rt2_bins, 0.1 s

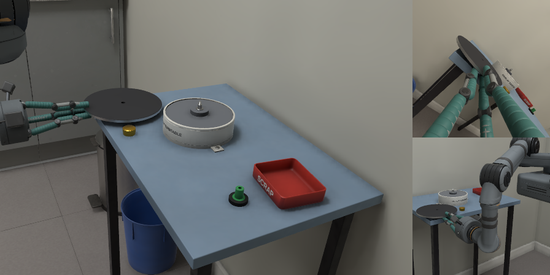R 371 377 12, 100 -1 2, -2 0 100, 15. Camera 161 -579 477, 45 75 -48, 88 -48 7

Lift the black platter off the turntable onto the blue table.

0 128 128 125 128 128 128 255
